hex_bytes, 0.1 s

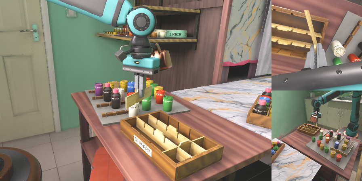R 19 208 619, 0 100 0, -84 0 55, 3. Camera 347, 1 31 95, 100 -2 0

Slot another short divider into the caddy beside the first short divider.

8216D58028038048ECFFF
